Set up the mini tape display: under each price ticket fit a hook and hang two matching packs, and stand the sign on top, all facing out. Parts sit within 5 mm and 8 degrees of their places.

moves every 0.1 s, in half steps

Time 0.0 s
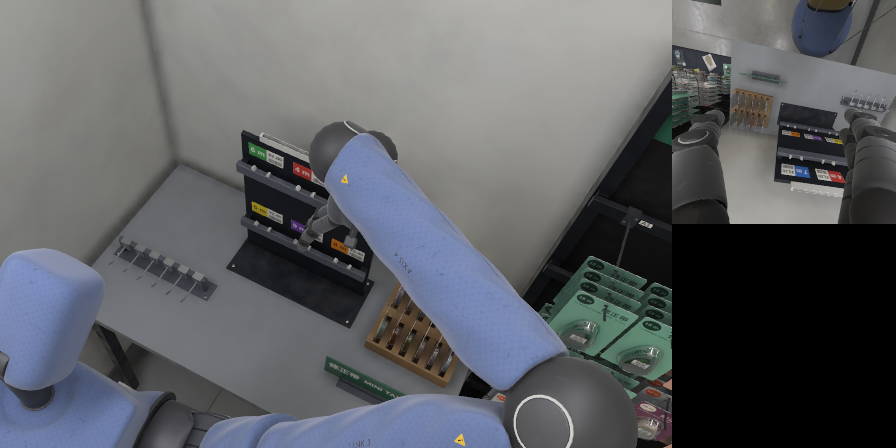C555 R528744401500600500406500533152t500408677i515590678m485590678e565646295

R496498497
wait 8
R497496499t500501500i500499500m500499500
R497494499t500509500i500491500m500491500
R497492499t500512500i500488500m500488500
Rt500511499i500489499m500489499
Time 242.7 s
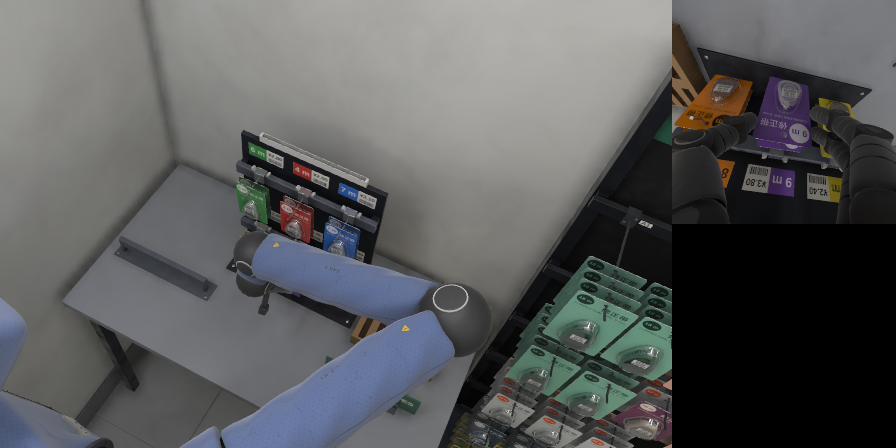C555 R498850448523583551406507532070t500453675i515544678m485548678e566730361

R504506519
R507504520
R508504521
R508500521
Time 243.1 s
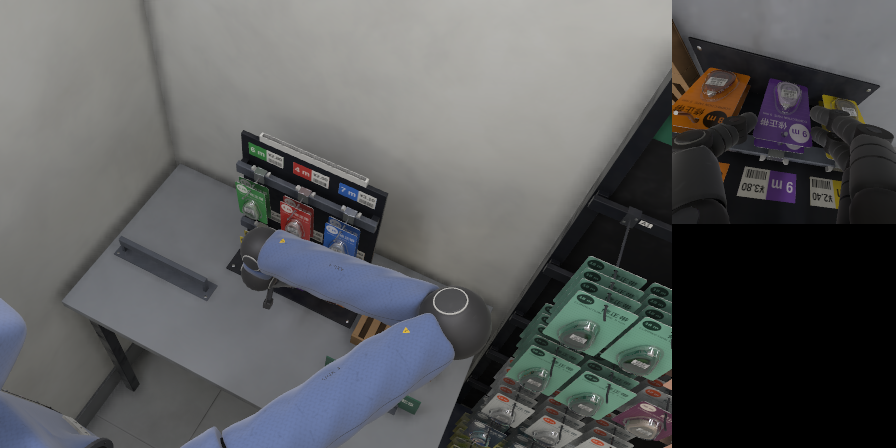C555 R500851452523583551405507532070t500453675i515544678m485548678e566732361

R507498520t500502500m500496499e504502495
R503498510t500501500m500499500
R500496503t500499501i500501500m500501500
Rt500498501i500503500m500502500
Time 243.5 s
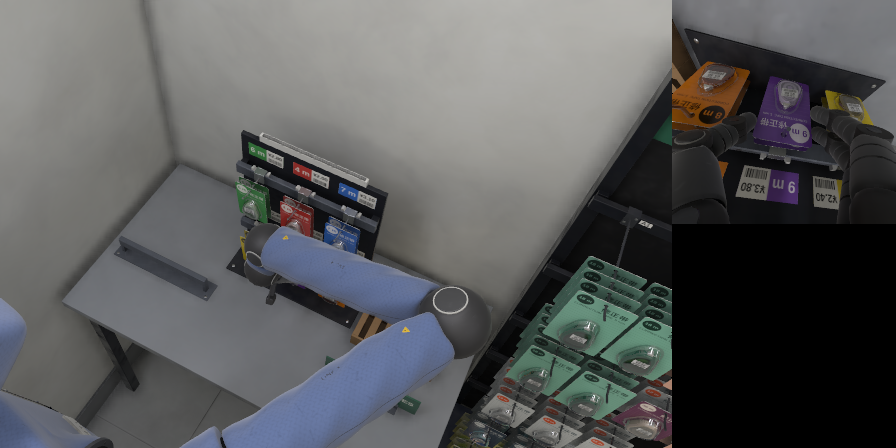C555 R501851454523583551405507532072t500452676i515544678m485549678e566732361

Rt500497501i500504500m500503500
Rt500496501i500505501m500504500
Rt500495500i500506500m500504500
Rt500496500i500505500
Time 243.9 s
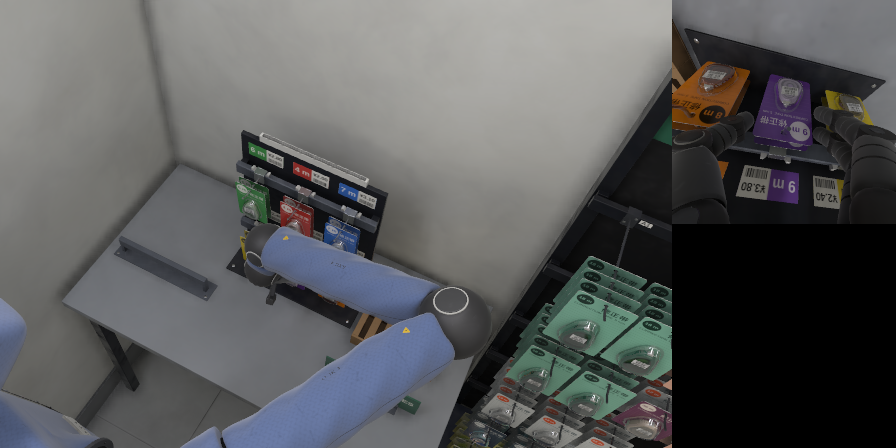C555 R501851454523583551405507532081t500447676i515550678m485553678e566732361

Ri500504500m500501500
hold
hold
hold
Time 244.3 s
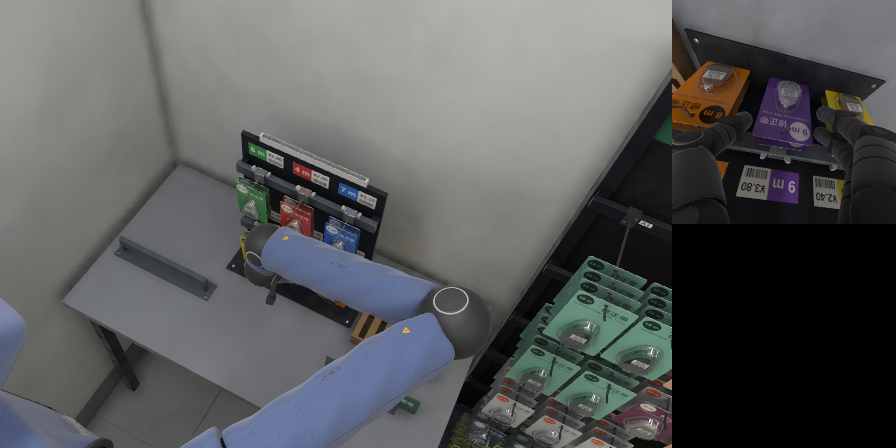C555 R501851454523583551405507532084t500446676i515552678m485553678e566732361

hold
hold
hold
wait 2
R489494486
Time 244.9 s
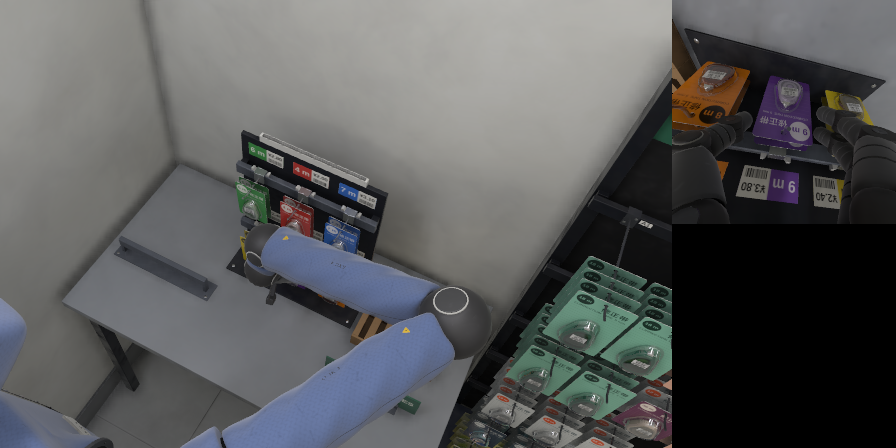C555 R501851454523583551405507532084t500446676i515552678m485553678e566732361

R483490468500498500500t500504500i500496500m500495500
R483490448497492500500t500511493i500488491m500488492
R489492436493484498500t500512490i500488490m500488491e523496458
R500498433489474496500t500512487i500487484m500487484e533498438
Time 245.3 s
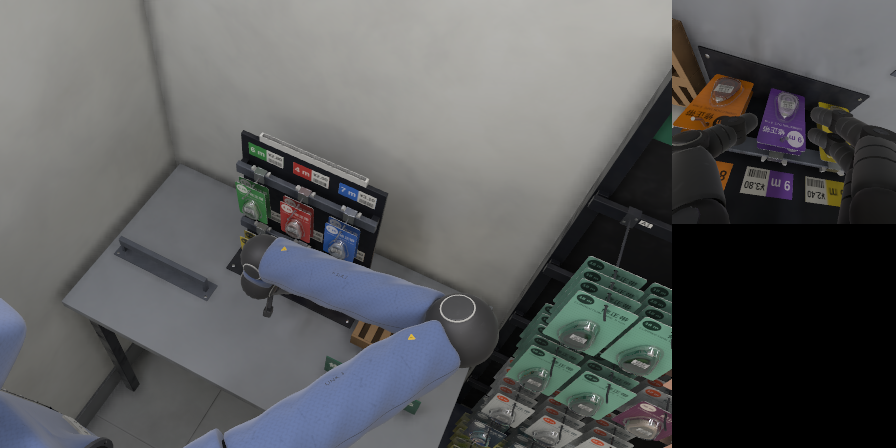C555 R499850444520584550404508526063t500456671i515541671m485542671e569731356

R509504436485468496500t500512488i500489489m500488489
R522506436482466496500i500489493m500489493
R534504435484466495500i500492498m500492498
R546504431485466496500t500502499e542510386
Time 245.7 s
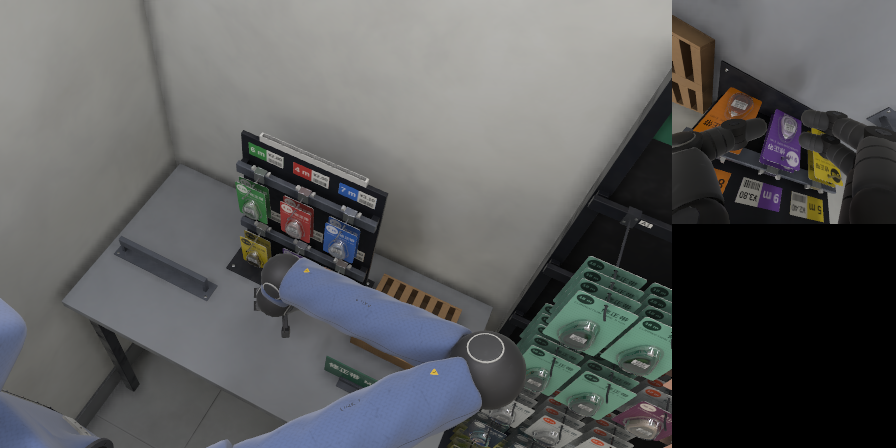C555 R503851430512589545401514500038t500468659i515528660m485529661e577732338

R556504428483466498500t500503500e540506376
R560500430483466498500t500494503m500498499
R566500431484466495500t500500499i500497499m500497499
R571502435484466495500t500502499i500499500m500499500
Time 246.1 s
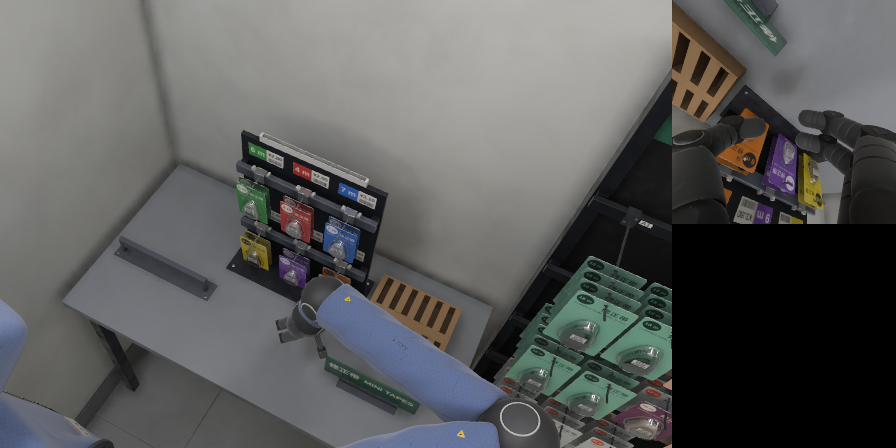C555 R517852414504593536405515472037t500466660i515526660m485525660e585733312

R574502435484466495500t500506498i500499500m500499500e514506398
R573500438484466495500i500499500m500499500e509502408
R571498442484466495500t500501500i500501500m500501500e503504428
R569498449484466495500t500501500e501502442
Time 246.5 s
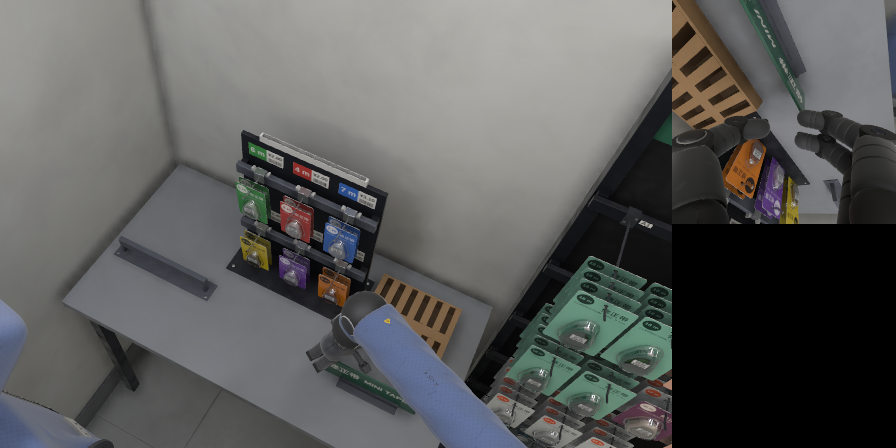C555 R534853400499597525416513447030t500472658i515525660m485524660e587734291

R564500452484466495500e499500458
R558498457484468495500t500501500
R550498463482468493500
R538498474484466492500
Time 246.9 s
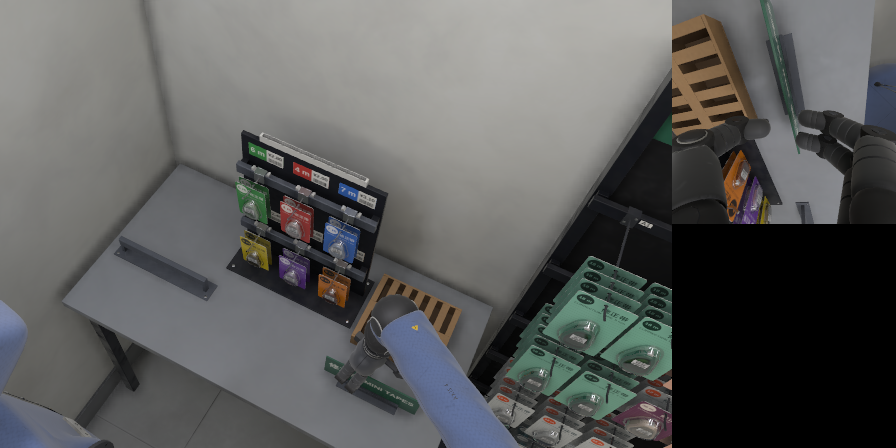C555 R547854390497599513433508426031t500473658i515526660m485526660e587733284

R530498483484466492500
R517498490485470494500
R508502494486474495500
R500514497490484497500e499496533
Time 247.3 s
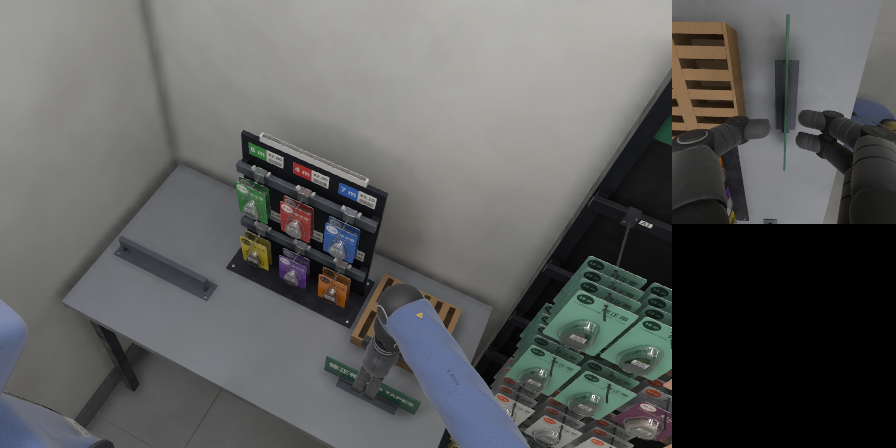C555 R552854387499600502453502412031t500473658i515526660m485526660e587731289

R497526500496494498500e499502526
R497522500499498498500
R497510500
hold
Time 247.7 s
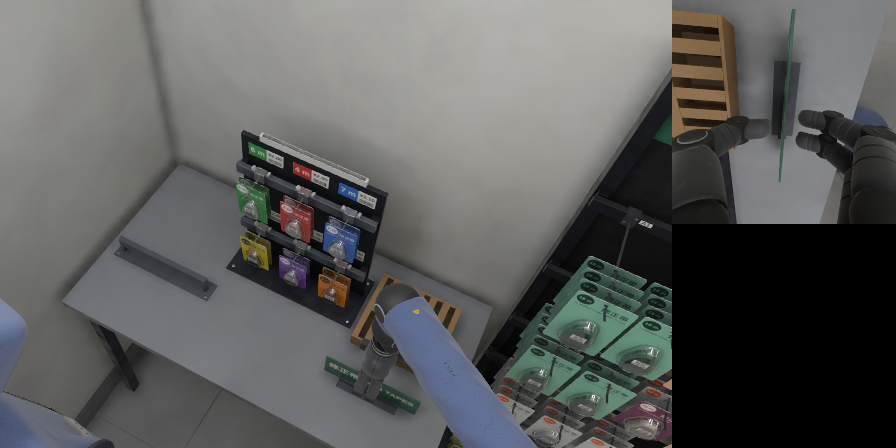C555 R552859387500600500456500410031t500473658i515526660m485526660e587731293

R497498500
R497498500
hold
hold
R499508498
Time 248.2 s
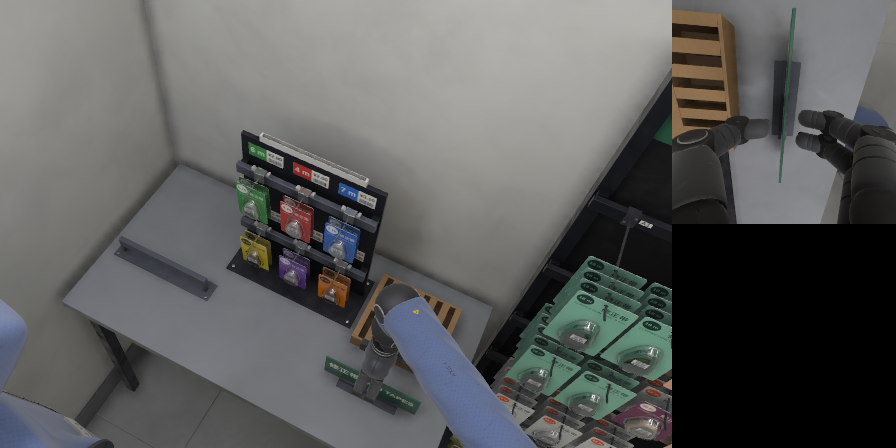C555 R552860387500600500456500410031t500473658i515526660m485526660e587732293

R500520497
R500528497
R499530498500502500500
R497526500
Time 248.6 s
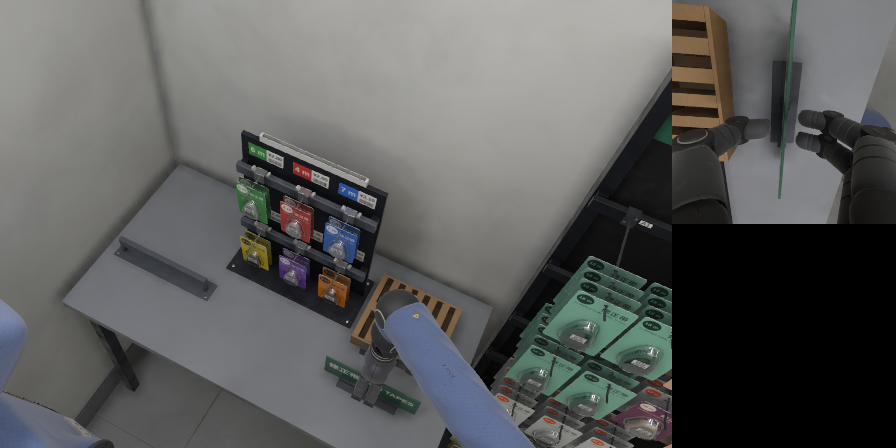C555 R553867386500600500455500411031t500473658i515526660m485526660e587734295

R497520500e503522498
R499510498
R498502497
hold
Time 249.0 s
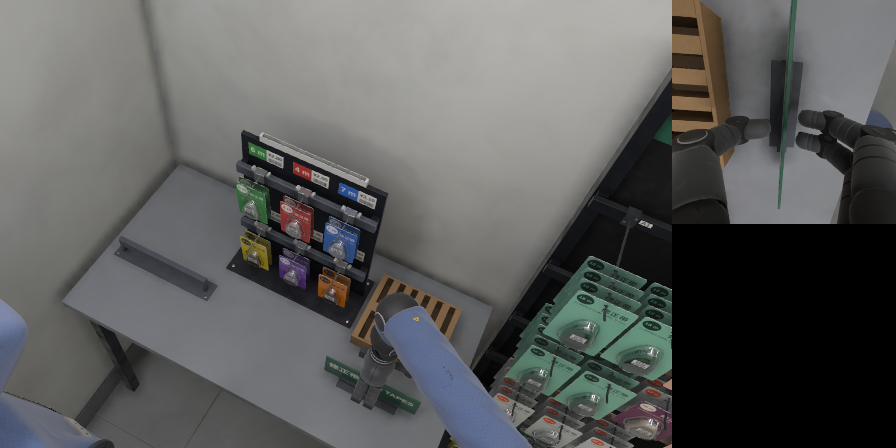C555 R553869386500600500455500411031t500473658i515526660m485526660e587737295

Rt500504500i500496500m500496500
Rt500505500i500495500m500495500
Ri500495500m500495500
Rt500503501i500495500m500495500
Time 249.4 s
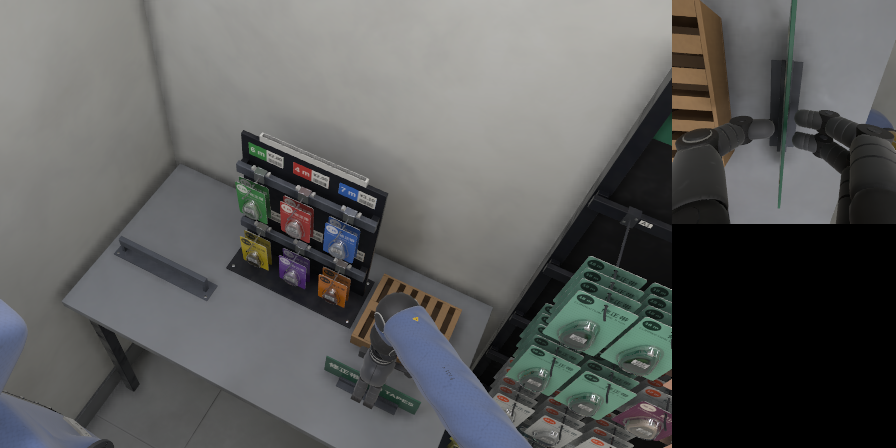C555 R553869386500600500455500411021t500477658i515521660m485521660e587737295

Rt500502501i500495500m500495500
Rt500503500i500495500m500495500
Rt500504500i500495500m500495500
Rt500504500i500495500m500495500
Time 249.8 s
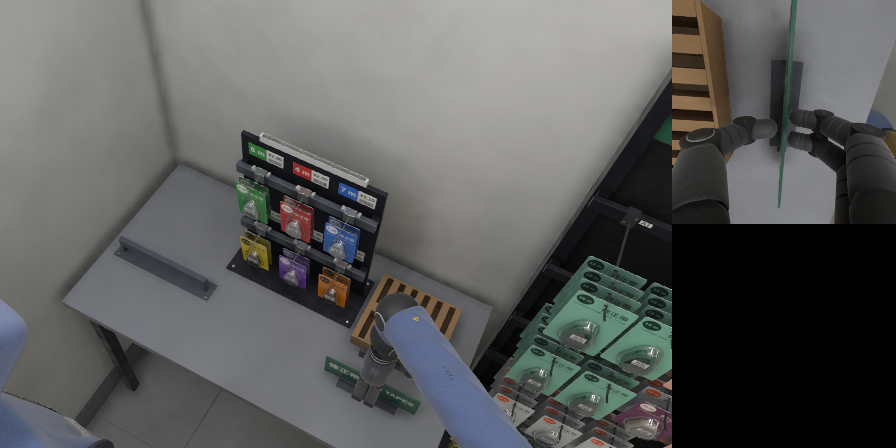C555 R553869386500600500455500411012t500481659i515515660m485515660e587737295

Rt500504500i500495500m500495500
Rt500504500i500495500m500495500
Rt500504500i500495500m500495500
Rt500505500i500495500m500495500
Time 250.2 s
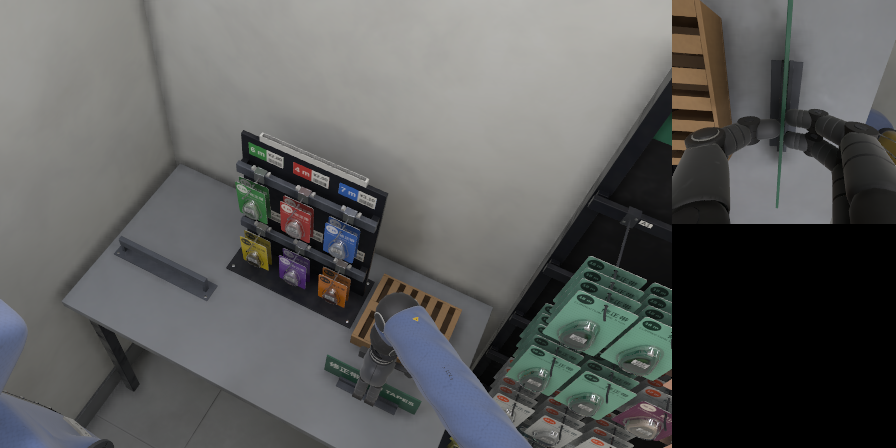C555 R553869386500600500455500411003t500485659i515510660m485510660e587737295

Rt500500499i500500499m500500499
Rt500503497i500498498m500498498
Rt500507495i500495496m500495496
Rt500509494i500493496m500493496
hold
Rt500508496i500493497m500493497
R497486500
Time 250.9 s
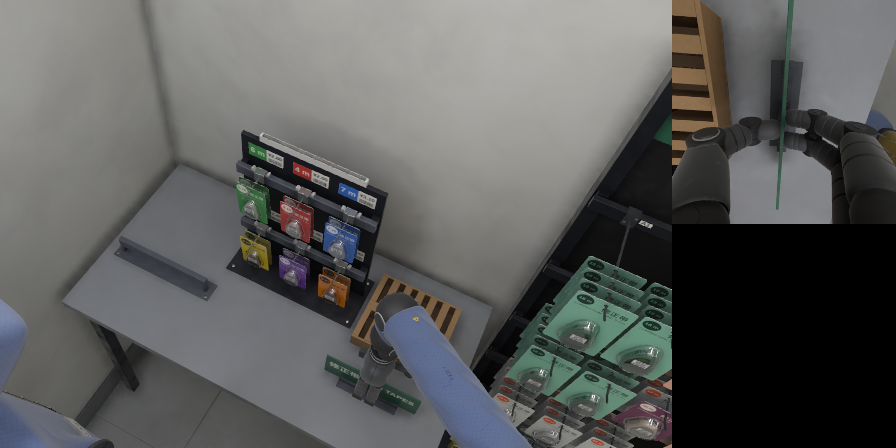C555 R553869386500600500455500411000t500487657i515509659m485508659e587737295

R497474500
R497460500
R497448502
R492430509
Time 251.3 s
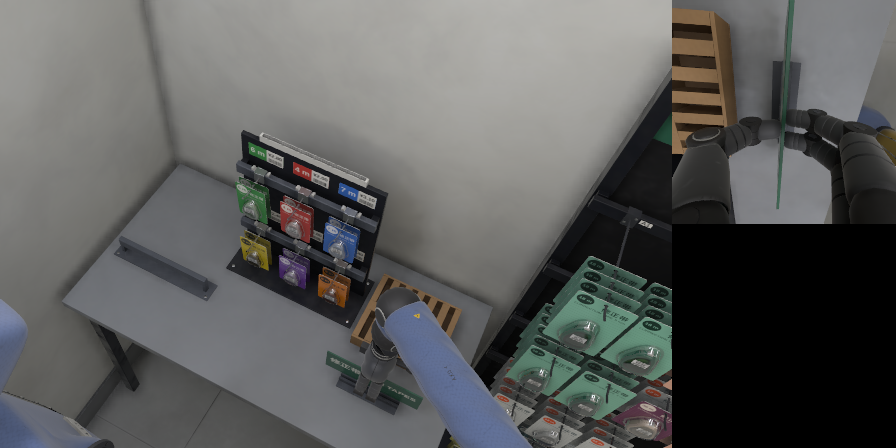C555 R553861386500600500455500411000t500487658i515508659m485508659e587735292

R482416519e495462506
R471408532
R465406541
R462404543
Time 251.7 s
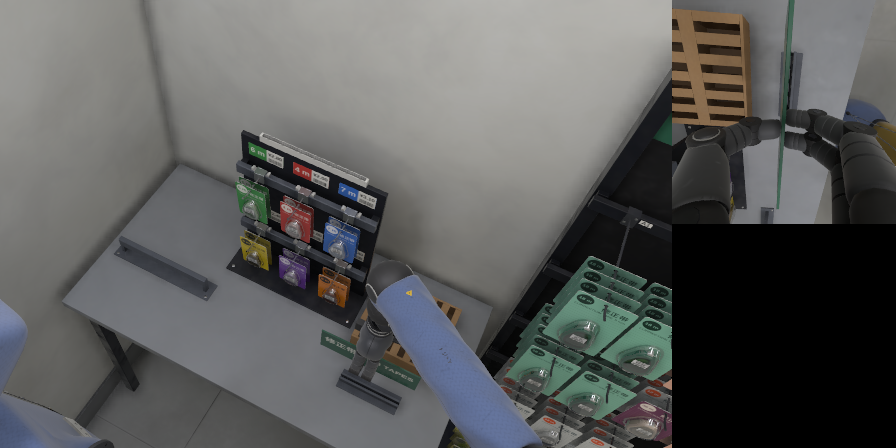C555 R548845392500600501455500411000t500487658i515508659m485508659e585725297

R462406543e485450544
R462406543497500500500e483444545
R461404544e482448546
R461408544e481454544
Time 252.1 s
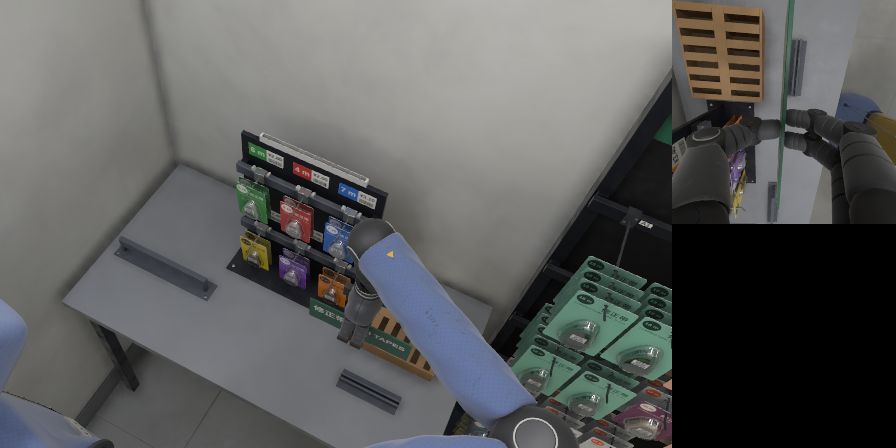C555 R539822403500600500455500411000t500487658i515508659m485508659e582713307

R463408547e478452544
R463410547e469434543
R460410547e455404541
R462412546e441384534
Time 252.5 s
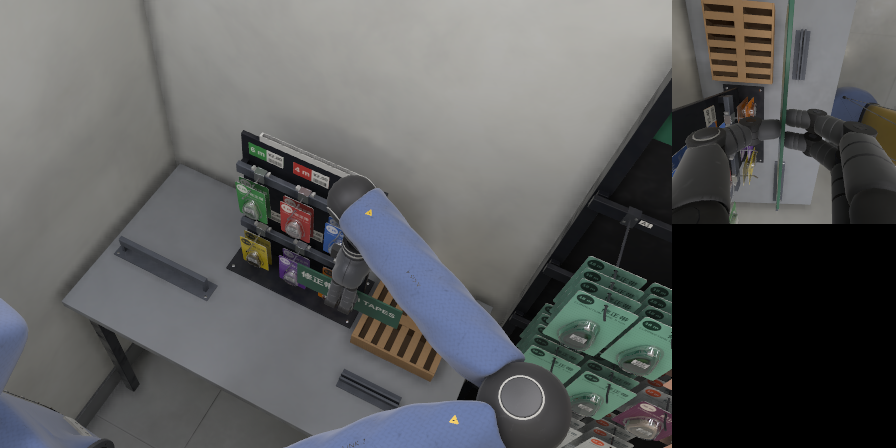C555 R531802413500600499455499411000t500487658i515508659m485508659e574697316

R461408549e435388533
R464410552498500501500e431398534
R465412553e437418537
R466412558e445442541
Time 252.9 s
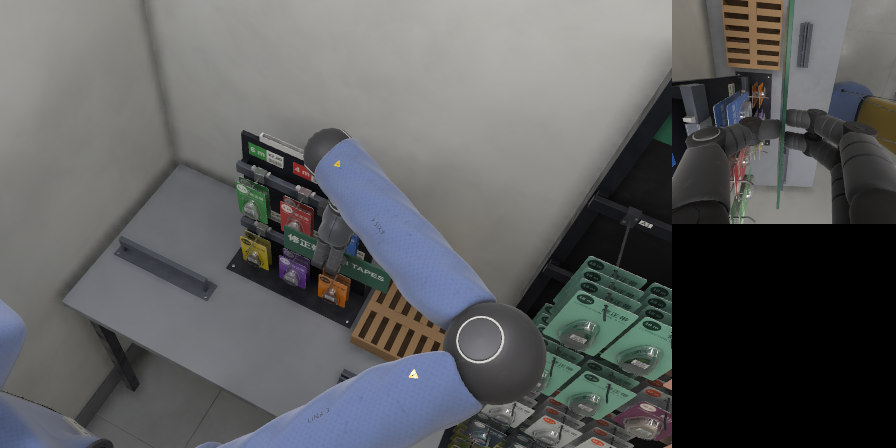C555 R523783425499600498455498411000t500487658i515508659m485508659e558673325

R464414559e451454544
R464416562500502500500e431436544
R463418565e423436545
R464418569e431454551
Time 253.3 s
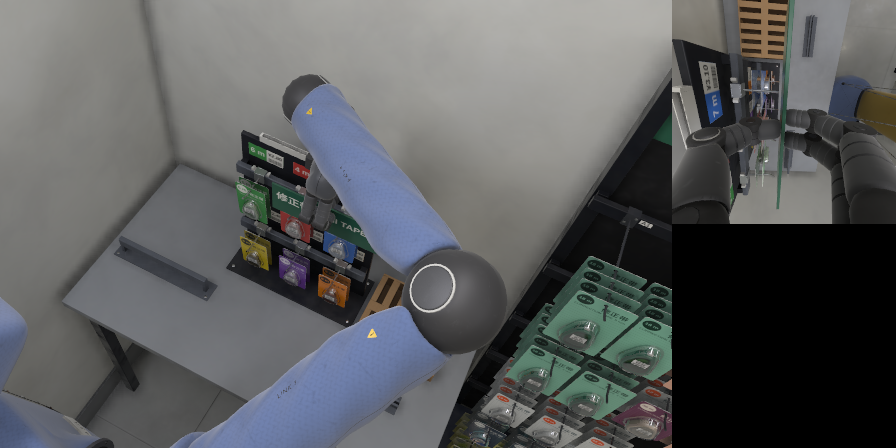C555 R516765439499600498454497411000t500487658i515508659m485508659e543659334

R468422574e433464557
R473428578e415454556
R476432578500500500500e408458561
R478440574e422478563
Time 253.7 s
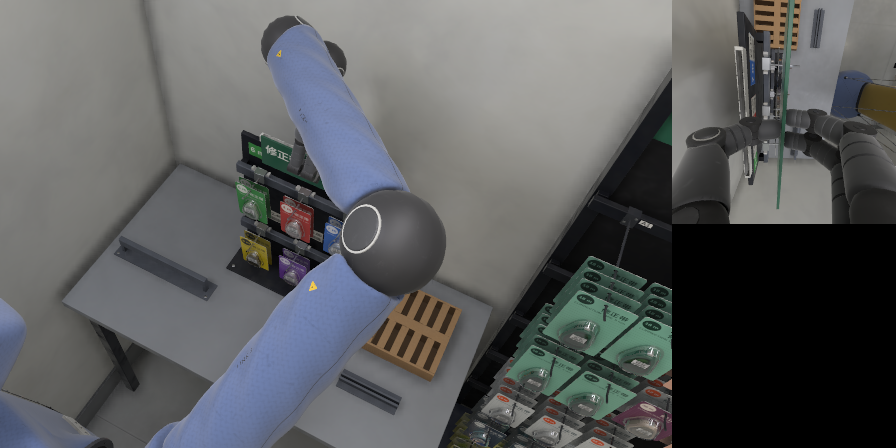C555 R510749456498600497455497411000t500487658i515508659m485508659e525649347

R481454569e437494562
R491484549
R500510530
R504516512
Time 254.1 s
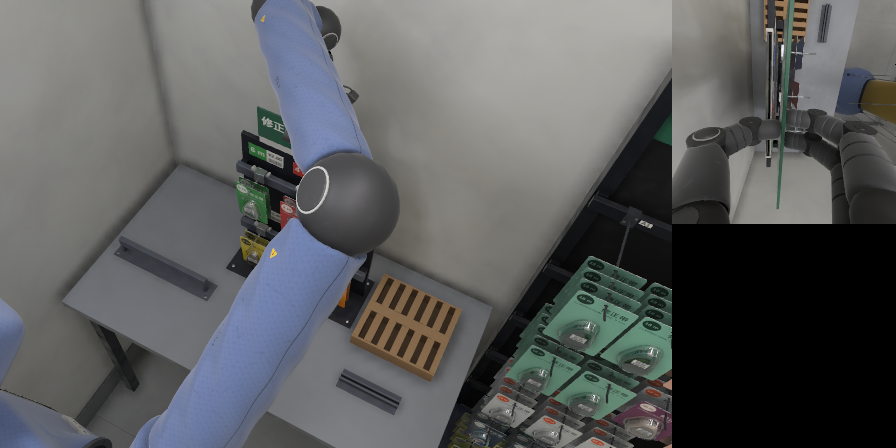C555 R508745468498600497455497411000t500487658i515508659m485508659e515649357

R500510503
R496502501
hold
hold
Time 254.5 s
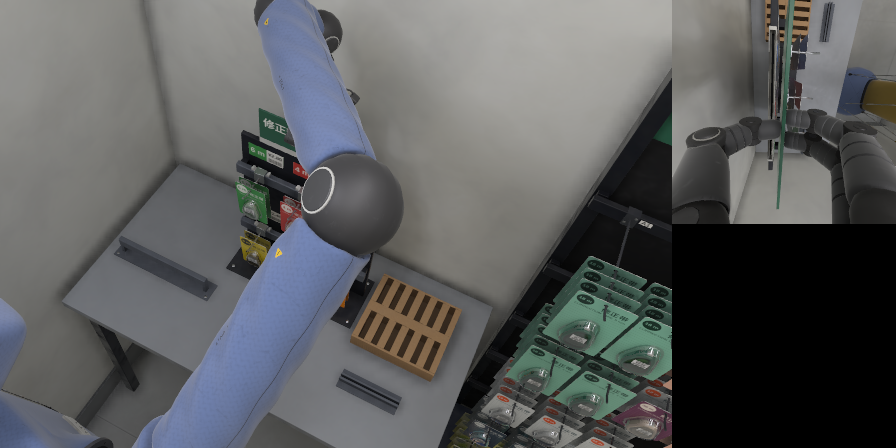C555 R509747469498600497455497411000t500487658i515508659m485508659e516650358

hold
hold
hold
hold
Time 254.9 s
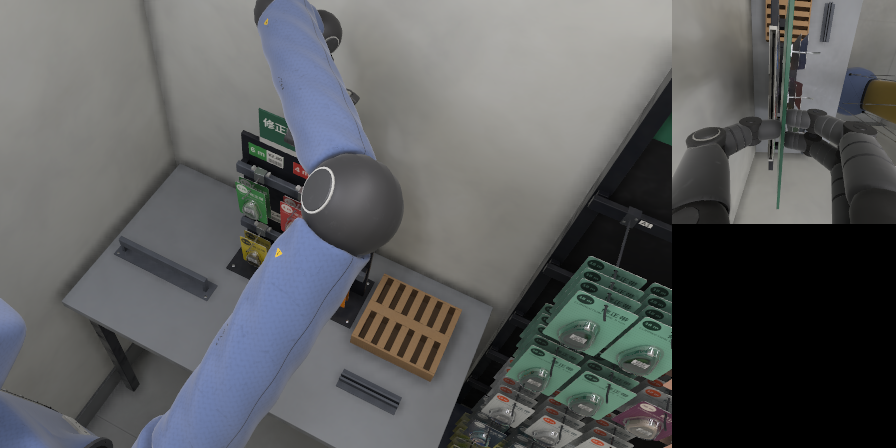C555 R509747469498600498455497411000t500487658i515508659m485508659e516650358

R502498509498500497500
R506500518498500494500
R504500519497500492500
R504500509
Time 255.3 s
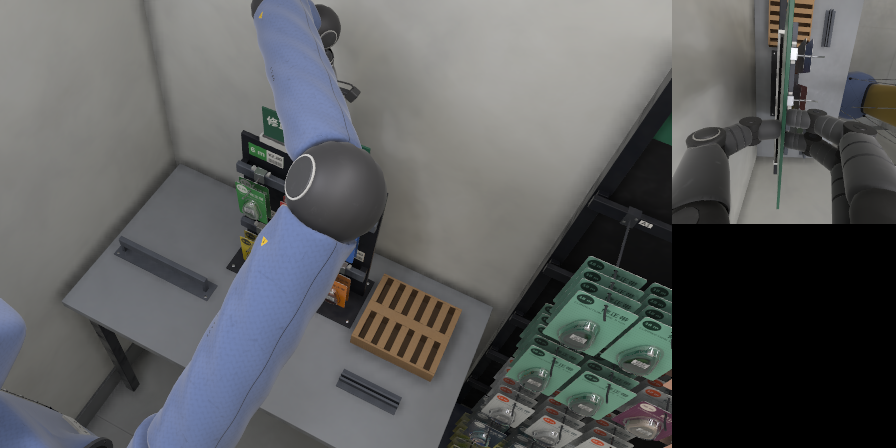C555 R511748472502600495455497411000t500487658i515508659m485508659e512650362

R501502504499500496500
R500506500
R497508500
R496510501
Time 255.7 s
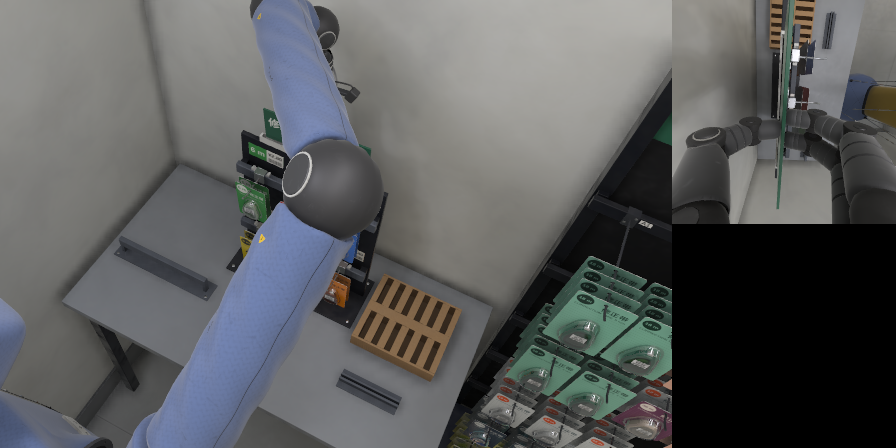C555 R511749473503600495455497411000t500487658i515508659m485508659e511651363

R494510502t500507497i500492496m500492496
R491508502
R488504501
R487502502501500502500
